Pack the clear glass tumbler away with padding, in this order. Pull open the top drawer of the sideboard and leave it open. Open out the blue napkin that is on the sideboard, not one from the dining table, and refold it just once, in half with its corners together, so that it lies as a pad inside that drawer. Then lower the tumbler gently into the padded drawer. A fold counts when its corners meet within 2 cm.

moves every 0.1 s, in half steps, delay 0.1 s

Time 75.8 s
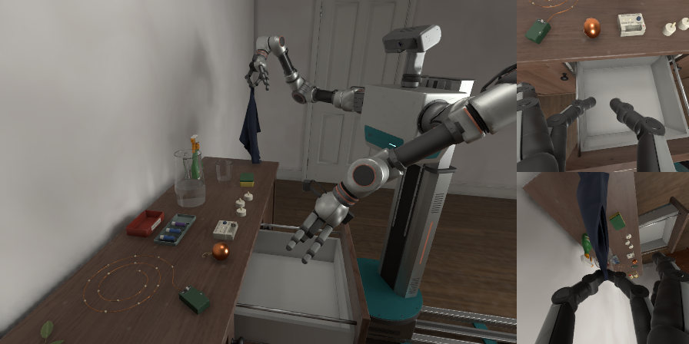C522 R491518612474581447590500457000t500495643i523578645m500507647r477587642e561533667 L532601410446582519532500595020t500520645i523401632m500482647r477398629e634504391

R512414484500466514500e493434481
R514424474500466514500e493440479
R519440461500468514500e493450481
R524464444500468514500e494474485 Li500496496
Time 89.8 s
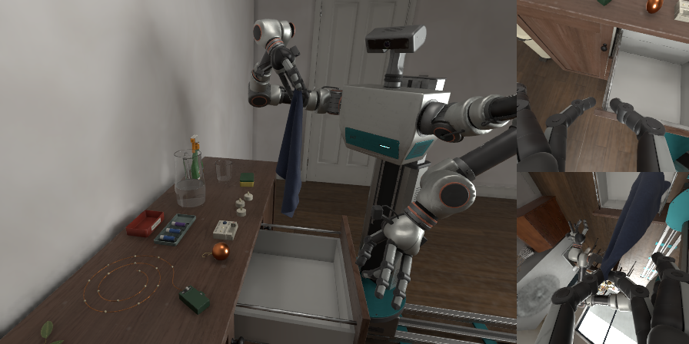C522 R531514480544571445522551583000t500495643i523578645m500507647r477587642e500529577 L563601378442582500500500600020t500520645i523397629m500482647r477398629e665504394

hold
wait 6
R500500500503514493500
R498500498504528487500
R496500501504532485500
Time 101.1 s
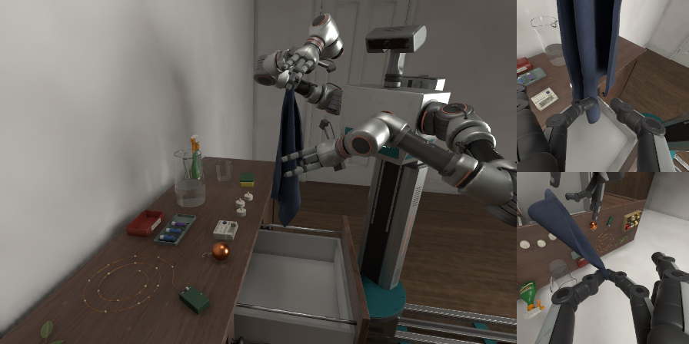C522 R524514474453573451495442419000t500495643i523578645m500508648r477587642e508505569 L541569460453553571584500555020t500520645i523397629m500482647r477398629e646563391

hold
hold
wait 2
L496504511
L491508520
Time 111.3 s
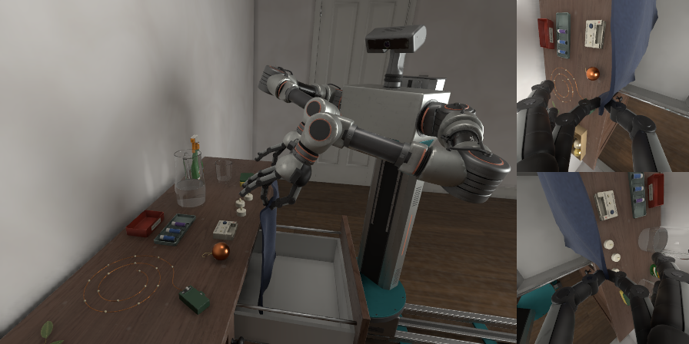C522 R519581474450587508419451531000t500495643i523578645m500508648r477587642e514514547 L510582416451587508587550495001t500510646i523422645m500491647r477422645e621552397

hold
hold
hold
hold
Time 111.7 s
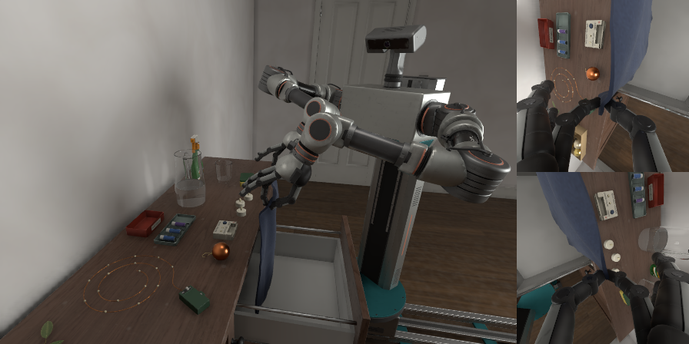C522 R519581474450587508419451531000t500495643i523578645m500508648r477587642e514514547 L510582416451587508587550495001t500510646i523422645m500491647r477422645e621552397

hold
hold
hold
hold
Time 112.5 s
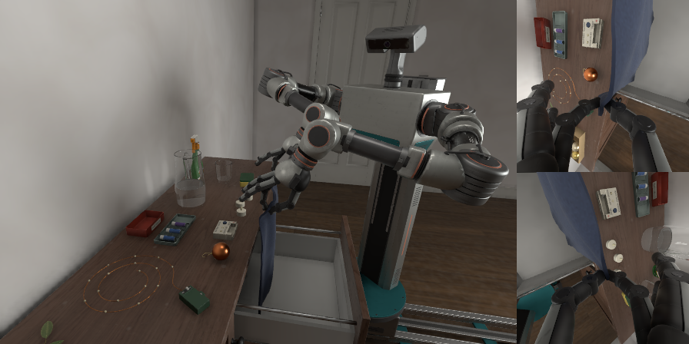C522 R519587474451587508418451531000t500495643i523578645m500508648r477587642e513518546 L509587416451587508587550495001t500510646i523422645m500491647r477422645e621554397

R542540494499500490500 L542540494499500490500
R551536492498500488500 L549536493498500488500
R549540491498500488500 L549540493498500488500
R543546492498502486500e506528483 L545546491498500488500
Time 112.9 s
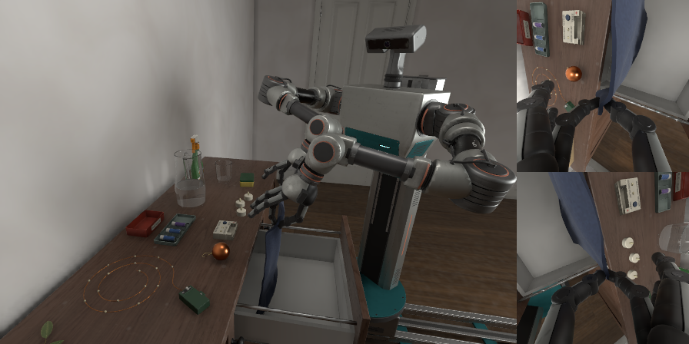C522 R528598472458590507415458531000t500495643i523578645m500508648r477587642e514526542 L519598414457590507590543495001t500510646i523422645m500491647r477422645e628558395

R541548492498500486500e504526487 L539548492498500488500
R540550494496500488500 L540550494498500488500
R540550496496500488500 L540550494498500486500
R540550494498500488500 L539548492498502486500e518504495
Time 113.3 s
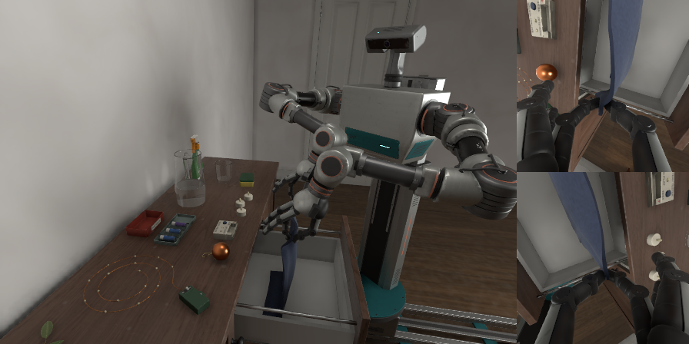C522 R536607471465593506412465532000t500495643i523578645m500508648r477587642e515531539 L527607413464593506593536494001t500510646i523422645m500492647r477422645e632561394

R539550492498500486500 L540552494498502488500
R539550492498500486500 L540552494498500488500
R540550494498500488500 L540550494498500488500
R540550494496500488500 L539548492498500488500
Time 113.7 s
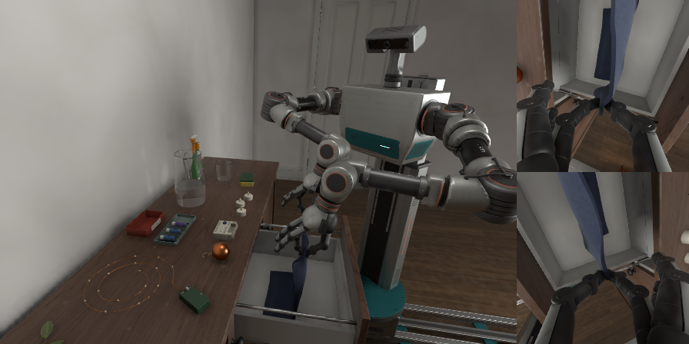C522 R545619469474596505409474532000t500495643i523578645m500508648r477587642e516539537 L536619412473596504596527493001t500510646i523422645m500492647r477422645e636563393

R540550494496500488500e509534491 L540550494498500488500
R538550495498500488500 L538550495498500488500
R540550494498500488500 L540552494498500486500
R540550494496500486500 L539550492498500488500
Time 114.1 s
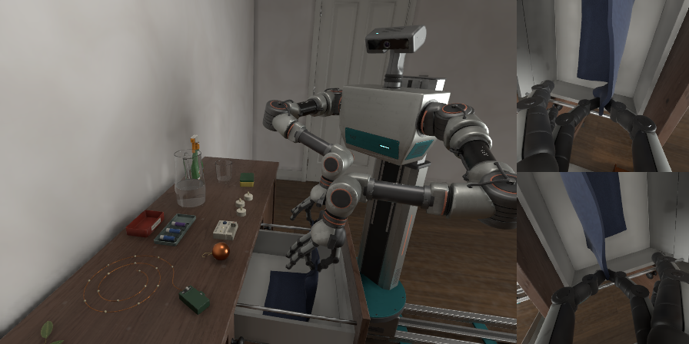C522 R554630468482598503407482532000t500495643i523578645m500508648r477587642e518548534 L545630410481598503598519493001t500510646i523422645m500492647r477422645e640566393

R540550494496500486500 L539550492498500488500
R536548495498500488500 L538548495498500488500
R522530497 L522528497
L508510499
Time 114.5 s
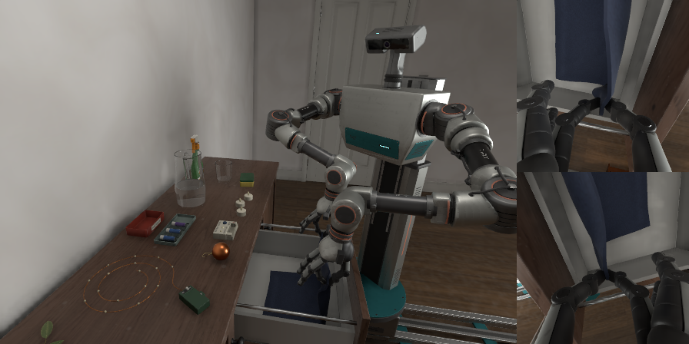C522 R562641467491600502406491533000t500495643i523578645m500507648r477587642e521557533 L553640409490600502599510493000t500510646i523422645m500492647r477422645e643569394

hold
hold
hold
hold
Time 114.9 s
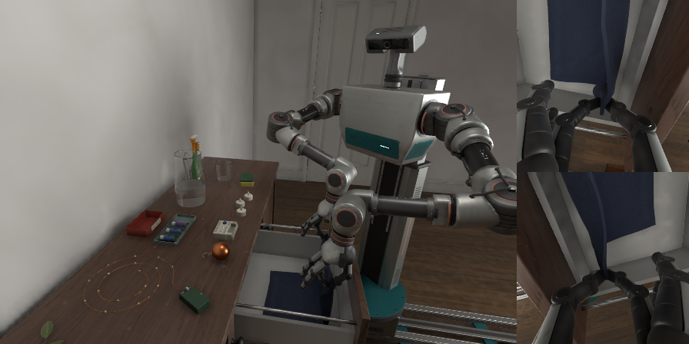C522 R563642467492600502406492533000t500495643i523578645m500507648r477587642e521558533 L554642409491600502599509493000t500510646i523422645m500492647r477422645e643570394

hold
L500498500
hold
hold
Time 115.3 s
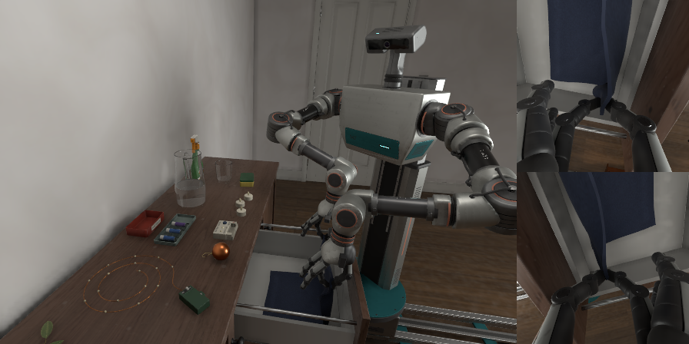C522 R563642467492600502406492533000t500495643i523578645m500507648r477587642e521558533 L554642409491600502599509493000t500510646i523422645m500492647r477422645e643570394

hold
hold
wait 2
R480522499500500502500 L480522499500500502500e483506507
R459544498501500506500 L459544498501500506500e468514513
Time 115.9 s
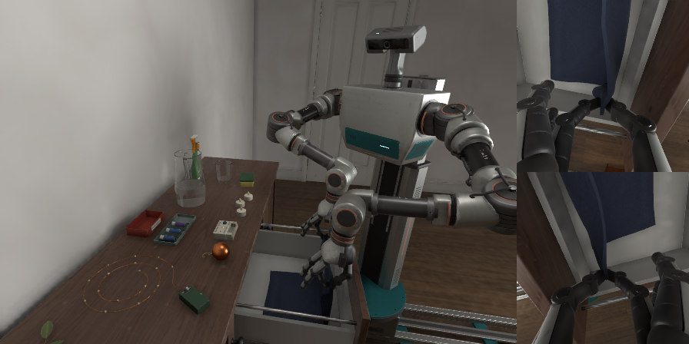C522 R563642467491600502406491532000t500495643i523578645m500507648r477587642e521558533 L554642408491600502599509493000t500510646i523422645m500492647r477422645e643570394

R451552497501500508500 L449552497501500508500e464526519
R451550497499500508500 L449552497501500508500e467530521
R451548497499500510500 L451550499501500510500
R453550499501500510500e508518499 L451550499499500510500
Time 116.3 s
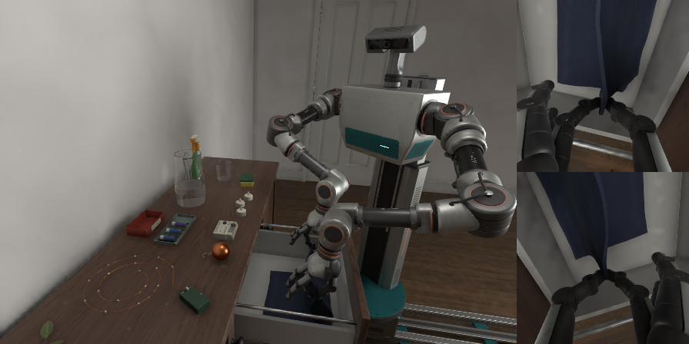C522 R551655466485599503407484533000t500495643i523578645m500507648r477587642e522564534 L542655408485599503599515493000t500510646i523422645m500492647r477422645e633576399

R451550499501500510500e510516497 L449550499499500510500
R449548497499500510500 L449550499502500512500
R451546497499500510500 L449548497502500512500
R451542499502500512500e513548508 L451544497500500512500
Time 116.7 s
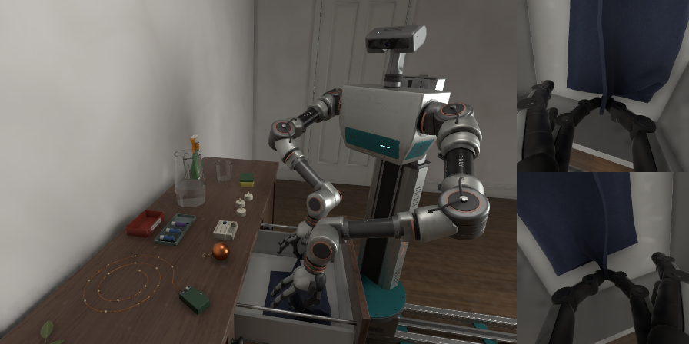C522 R541664465479598504408479532000t500495643i523578645m500507648r477587642e524567533 L532664407479598504597522494000t500510646i523422645m500492647r477422645e627580403

R453538499502500512500 L453540499500500512500
R455534498499500510500 L455534498499500510500
R459526496499500508500 L457526498499500508500
R461522498501500508500 L459522498501500508500
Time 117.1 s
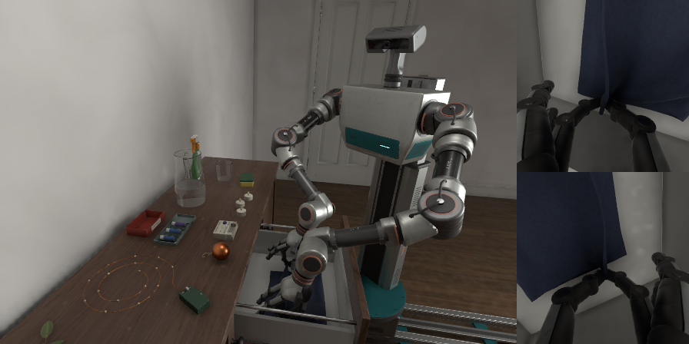C522 R531672465471596505410471532000t500495643i523578645m500508648r477587642e527575534 L522672407472596505596528493000t500510646i523422645m500492647r477422645e619586410

R462520500501500508500 L461522498501498508500
R465520499499500506500 L465520497499498508500
R480512499499500504500 L478512499
hold
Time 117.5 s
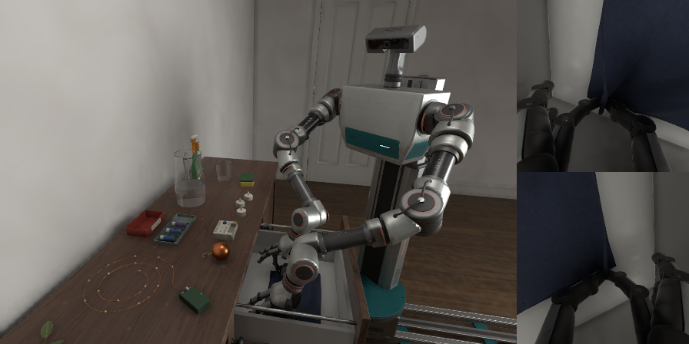C522 R523677465467594505411467532000t500495643i523578645m500508648r477587642e529578534 L513677406467594505594533494000t500510646i523422645m500492647r477422645e610588418

hold
R500500500
hold
hold
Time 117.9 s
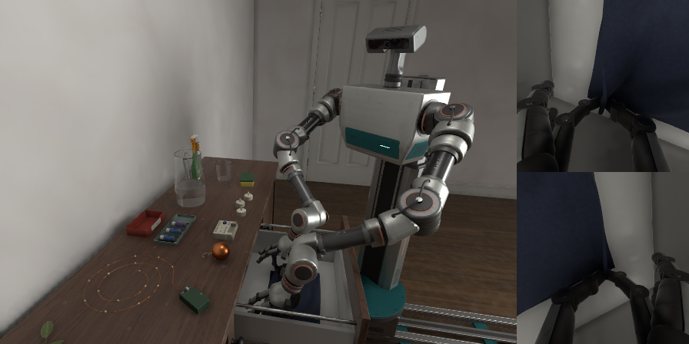C522 R523677464467594505411467532000t500495643i523578645m500508648r477587642e529578534 L513677406467594505594534494000t500510646i523422645m500492647r477422645e611588418

R498500500t500526482m500455463r500503498 L496500501t500468479i500499500m500545465
R496500501t500516490i500508497m500467477r500504497 L494500501t500478487i500492496m500533478r500493496
R496500501t500496499i500517491m500493494r500510492 L492500501t500498496i500482489m500507494r500486492
R496500501t500483502i500523485m500511499r500516488 L492500501t500511499i500482489m500489499r500477485
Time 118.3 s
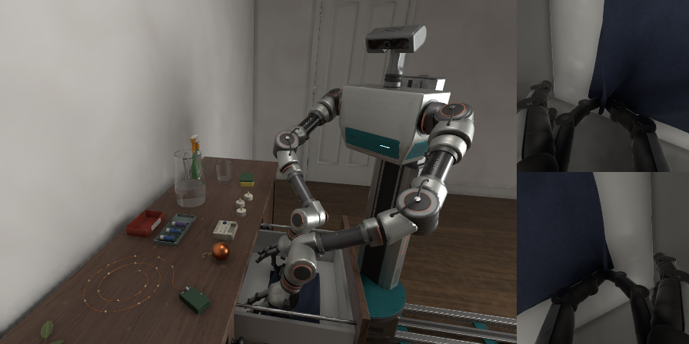C522 R522677465467594505411467532000t500495643i523582643m500508648r477587641e529578534 L512677407467594505594534494001t500510645i523418644m500491647r477419644e610588419

R496498501t500481502m500514499 L492498501t500513500i500485490m500487500
R496498501t500482502i500508493m500513499 L492498501t500514500i500489492m500486500
R496498501t500491501i500504496m500507500 L492498501t500508501m500493501r500495496
R494498501t500498500i500502498m500502500 L492498501t500502500m500498500
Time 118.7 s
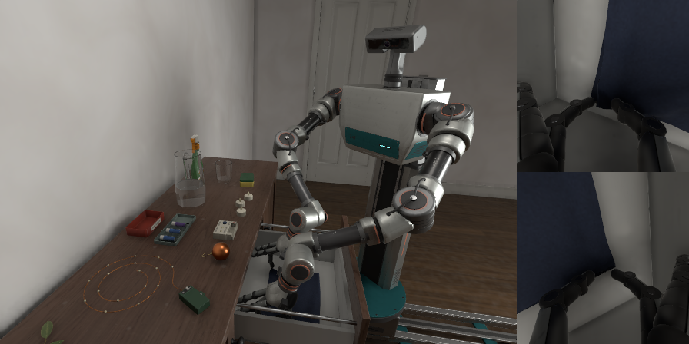C522 R521676465467594505411467532026t500477645i523600631m500521646r477600631e529578534 L511676407467594505594534494026t500522645i523400631m500479646r477399631e608588420

R494498501m500499500 L494498501m500501500
R494498501t500505498i500499501m500493498r500501499 L494496501
R496498501t500509497i500494505m500488496r500497502 L492496501m500501500
R496498501t500510497m500486495r500494505 L492498501
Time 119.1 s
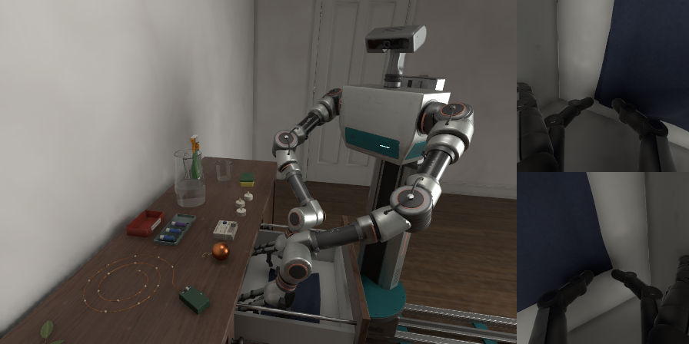C522 R520676465467594505411467532020t500479644i523601630m500516645r477599632e528577535 L509676407467594505594534494027t500523645i523399631m500478646r477397629e606588422

R494498501t500498501i500502499m500505502r500504496 L494498501
R494498501r500503497 L494498501
R496496501r500505496 L494498501
R496496501m500504501r500504497 L494498501
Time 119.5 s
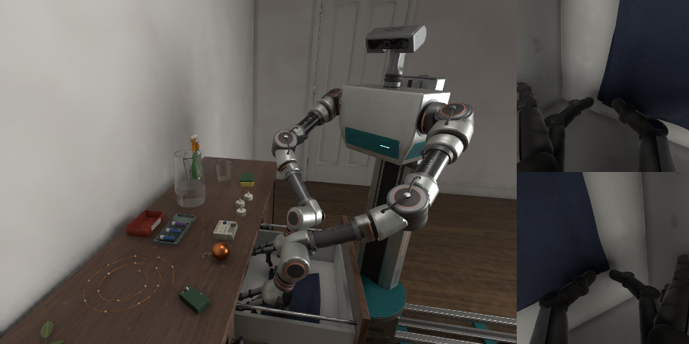C522 R519675465467594505411467532021t500480644i523602630m500519646r477597634e527577535 L508675407467594505594534494027t500523645i523399631m500479646r477397629e605587423

L496498501
Rr500504496
Rr500504496
hold
Rr500503498
hold
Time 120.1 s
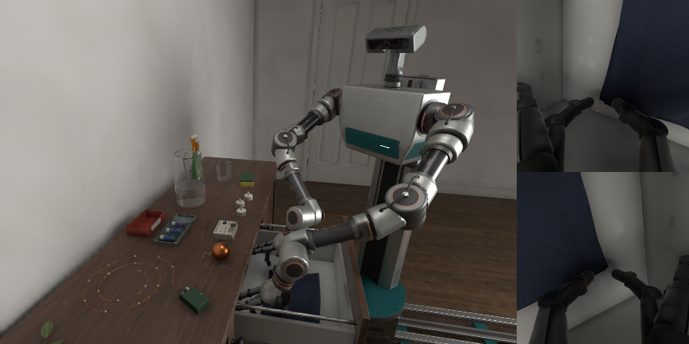C522 R519675465467594505411467532025t500478645i523602629m500521647r477599632e527577535 L507675407467594505594534494027t500523645i523399631m500479646r477397629e604587423

R504490499r500504496 L502494500
R510472499r500502498 L506480499
R521460495 L512470498
R535454491 L516468498
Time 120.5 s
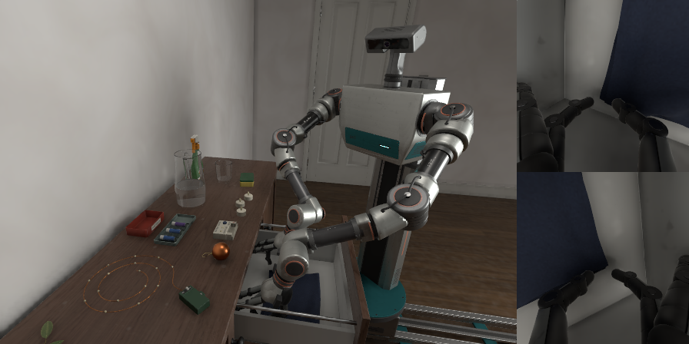C522 R520672465467594505411467532025t500478645i523602629m500521647r477602629e526575536 L507673407467594505594534494027t500523645i523399631m500479646r477397629e605587421

R547452487 L522470499e533484461
R556450484 L532470499
R559444485500498502500 L544470500
R549434493499498504500 L551468501
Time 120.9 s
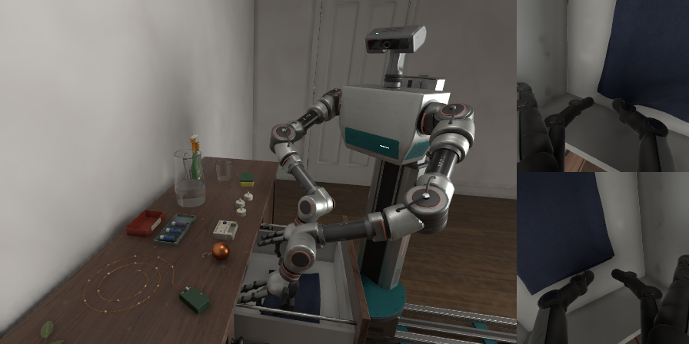C522 R529662462466594505411467532025t500478645i523602629m500521647r477603629e525571534 L513666407467594504594534494026t500523645i523399631m500479646r477397629e613584413

R531422502497498505500e484454498 L553468502
R512410512495498505500e469442513 L553468502502500500500
R499402520493496507500e463438524 L547468501504498499500
R493398523491496509500e464436528 L538466500504494501500
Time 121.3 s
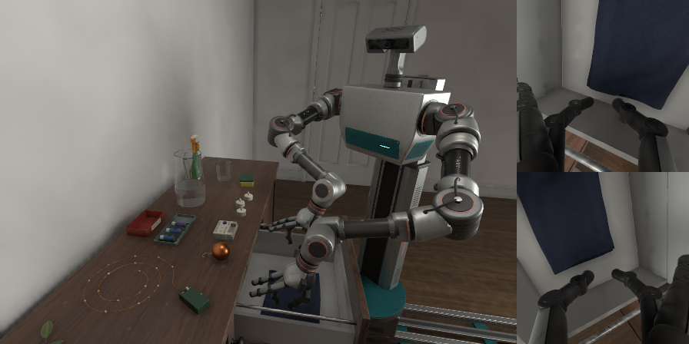C522 R537642463462593500412464531025t500478645i523602629m500521647r477603629e519558535 L525658408466594504594534495026t500523645i523399631m500479646r477397629e629580402

R486398526491496509500e464434532 L528460500507488503500
R482400529491496507500 L518454501508482503500
R470404533489496506500 L508450501508478503500
R457410537486498504500 L504450501508476503500
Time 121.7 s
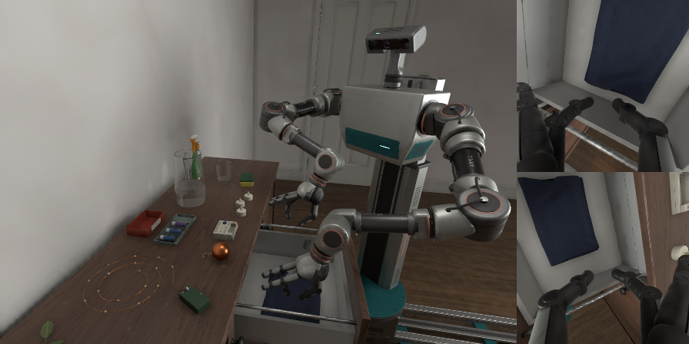C522 R534620469456590491413461531025t500478645i523602629m500521647r477603629e511545545 L531649408463593505593536507026t500523645i523399631m500479646r477397629e637578398

R446418542486498500500e457450581 L504452501509476505500e509496495
R438424545484498498500e459452595 L504452501509478505500e519484489
R436426546482500499500 L506450499509478505500
R435430550482500499500 L506448501509476505500
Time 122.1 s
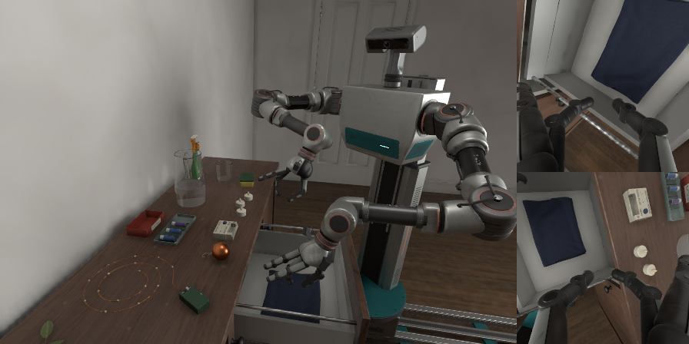C522 R524604477456588480413464534025t500478645i523602629m500521647r477603629e504537559 L532639408460592504589538523026t500523645i523399631m500479646r477397629e640576397

R436442558484502498500 L506450501509476505500
R439458567486508498500e486484609 L504450501509478505500
R445476577485512496500 L504450499509478505500
R448490586487516496500 L506452499508476503500
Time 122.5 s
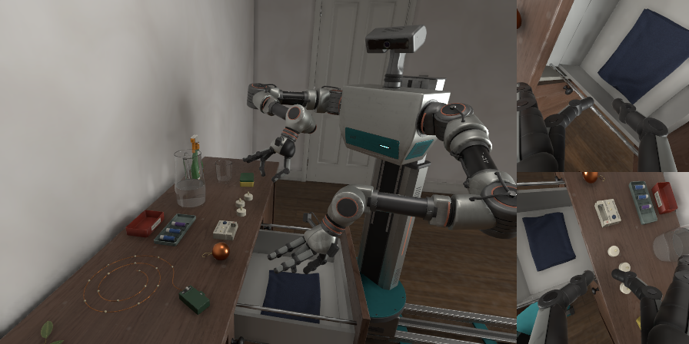C522 R508590491457585469414471542025t500478645i523602629m500521647r477603629e498533590 L533626408455589502581540543026t500523645i523399631m500479646r477397629e644572394

R451500594489518494500e507514618 L503452495508476503500
R451504596489520494500e515510619 L504456489507476505500
R452504598489520494500 L505462477507478507500
R452504598489520494500 L507470467509478507500
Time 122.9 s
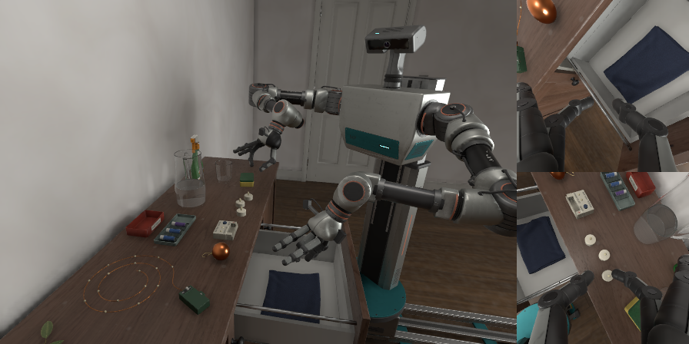C522 R499590509456584467418479554025t500478645i523602629m500521647r477603629e500535610 L534617407453588499571539558026t500523645i523399631m500479646r477397629e646571393

R451504596489520496500 L506472457509476507500
R454506598489520496500e548510608 L505476453509476505500
R456508599491520493500e555504601 L505474453509478507500
R458508599493518493500e560508592 L505474453507478507500
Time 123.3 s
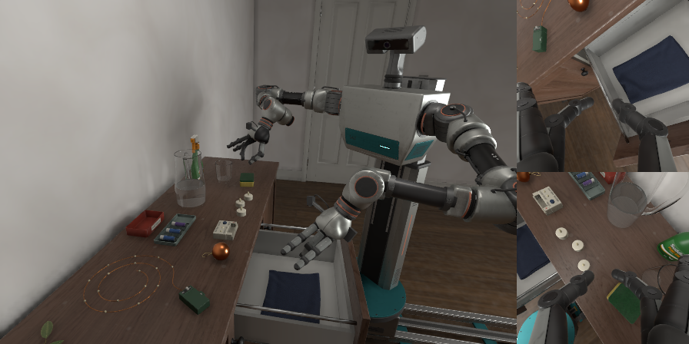C522 R487591533455583467428488568025t500478645i523602629m500521647r477603629e512539641 L535610397448586496556537574026t500523645i523399631m500479646r477397629e651568392

R462510601493518495500e563510588 L507476452507476507500
R464510602493518495500e569506583 L505476453507476507500
R466512602495518493500e569504573 L505476453509478507500
R466512602495518493500 L505474451509478507500
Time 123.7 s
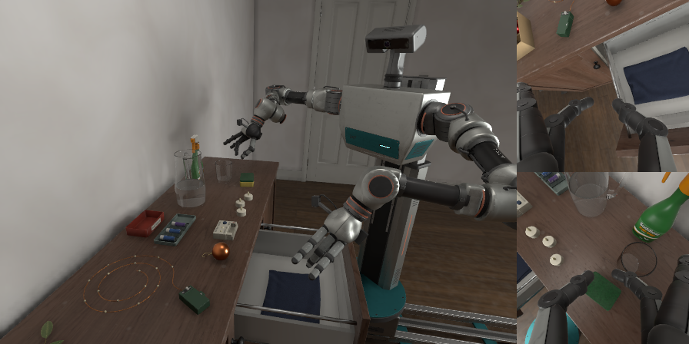C522 R479593553455583468436495577025t500478645i523602629m500521647r477603629e523540655 L536605388445583492542536583026t500523645i523399631m500479646r477397629e654567391

R473510579495516497500 L505480463505482505500
R487504538 L502490484
L499500496500498500500
hold
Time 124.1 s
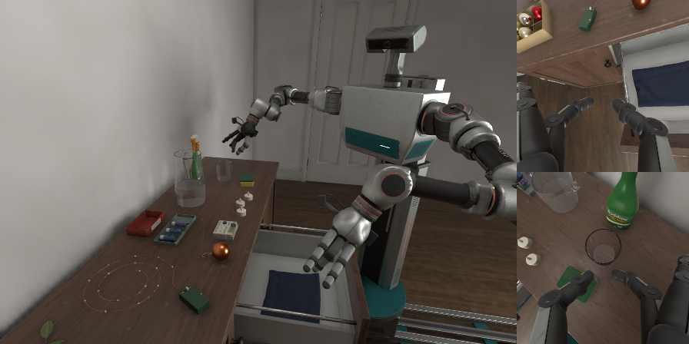C522 R474595569454584470444500583025t500478645i523602629m500521647r477603629e534541665 L537601380443582489531533589026t500523645i523399631m500479646r477397629e655565391

hold
hold
hold
R502500500
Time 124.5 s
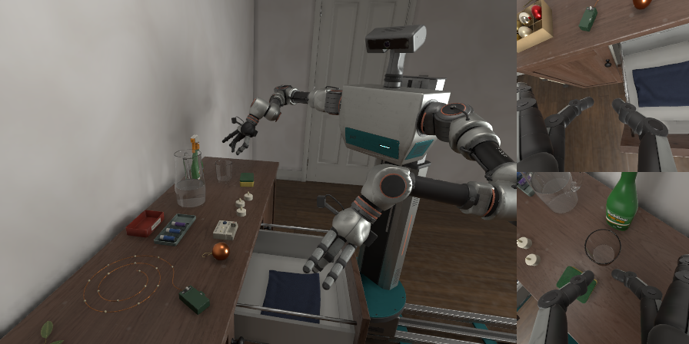C522 R474595569454584470444499583025t500478645i523602629m500521647r477603629e534541665 L537601380443582489531533589026t500523645i523399631m500479646r477397629e655566391

L500500500
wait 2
Rt500497501i500499501m500503501r500499501
Rt500484505i500492506m500515504r500492506
Rt500469505i500482512m500532504r500482512
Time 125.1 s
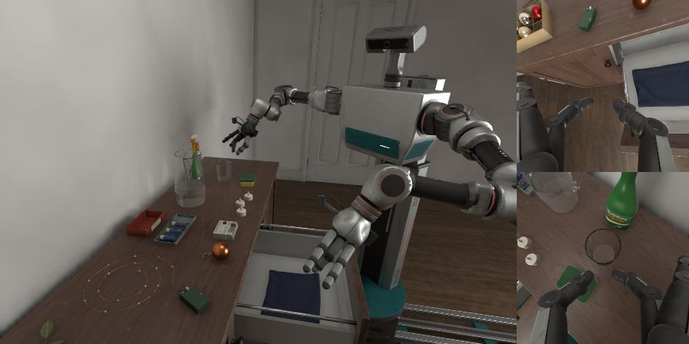C522 R474595569454584470444499583028t500477645i523602630m500522647r477602629e534541665 L537601380443582489531533589026t500523645i523399631m500479646r477397629e655566391

Rt500455501i500476515m500545500r500476515
Rt500459496i500479511r500479512
Rt500472495m500525495
Rt500484496
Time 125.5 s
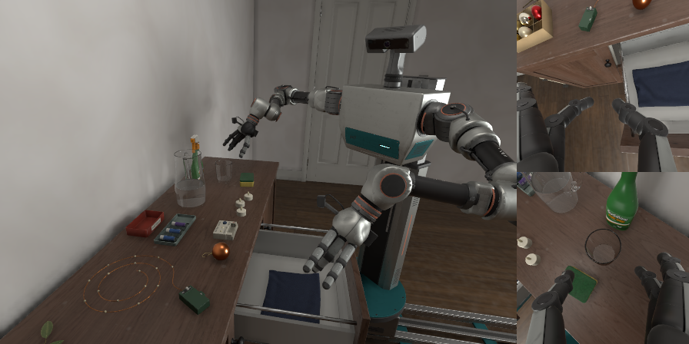C522 R474595569454584470444499583106t500439649i523580644m500563650r477581644e534541665 L537601380443582489531533589026t500523645i523399631m500479646r477397629e655566391

Ri500498501
Rt500497499
R493512495500500498500t500505499i500493501m500495500r500494500
R480532489t500512499i500487500m500489500r500488500
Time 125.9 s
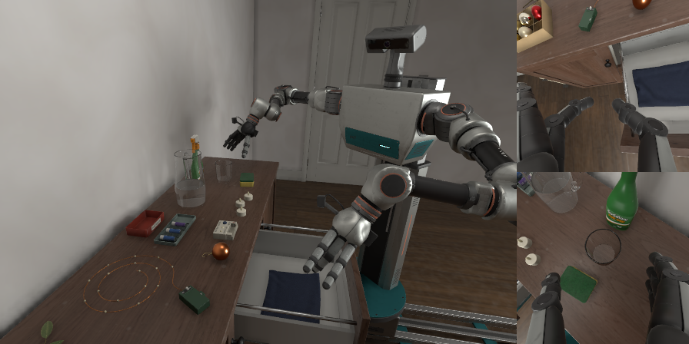C522 R474595569454584470444499583126t500424646i523574646m500574647r477574647e533541665 L537601380443582489531533589026t500523645i523399631m500479646r477397629e655566391

R471546484t500511499i500488500m500488500r500489500
R469550482t500509499i500491500m500490500r500490500
R469548482t500506500m500496500r500496500
R473544484t500499500i500497500m500497500r500496500
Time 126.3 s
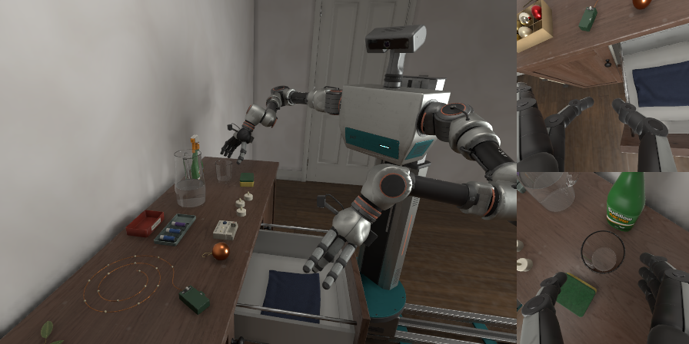C522 R469603566455584470444500583107t500436645i523561647m500561647r477562647e529542661 L537601380443582489531533589026t500523645i523399631m500479646r477397629e655566391

R478540485t500499500
R480534489t500501500
R484528488t500501500m500501500r500501500
R486526490t500506500i500497500m500497500r500497500e483500482
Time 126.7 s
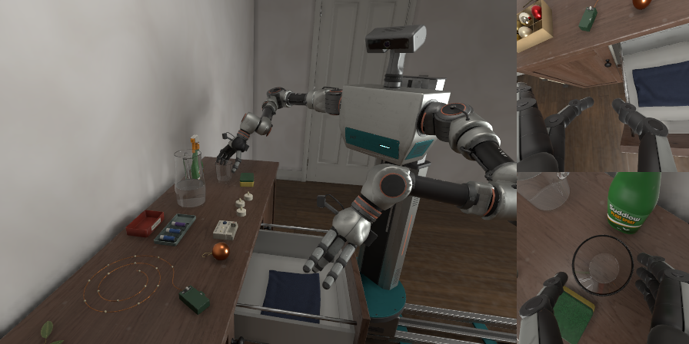C522 R463612562455584470444500583104t500437645i523558647m500558647r477558647e524545656 L537601380443582489531533589026t500523645i523399631m500479646r477397629e655566391

R489518494t500502500i500500499m500499500r500499500
R494508499t500504500i500498500m500498500r500498500
R500504500t500500499i500502500m500501500r500501500
hold
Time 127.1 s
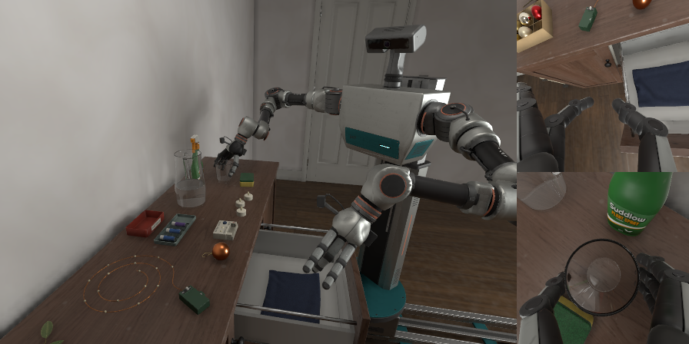C522 R461616561455584470444500583099t500441646i523556646m500557647r477557647e522545654 L537601380443582489531533589026t500523645i523399631m500479646r477397629e655565391

hold
Rt500505500i500493500m500495500r500495500
Rt500510500i500488500m500489500r500489500
Rt500512500i500488500m500489500r500489500
Ri500488500m500489500r500489500
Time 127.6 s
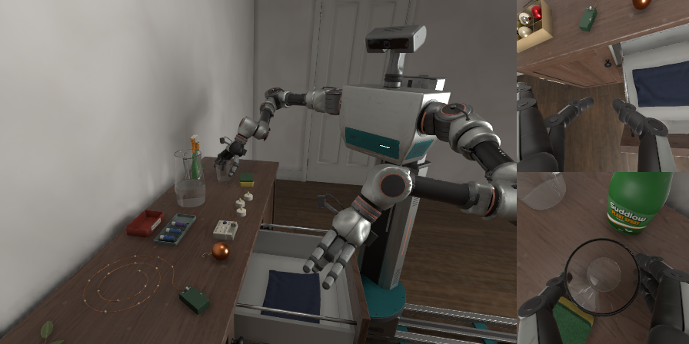C522 R461616561455584470444500583092t500444645i523552647m500553647r477553647e522545654 L537601380443582489531533589026t500523645i523399631m500479646r477397629e655565391

Rt500506500i500488500m500488500r500489500
Rt500505500i500495500m500489500r500489500
Rt500506500i500495500m500501500r500495500
Rt500497500i500499500m500500499r500500499
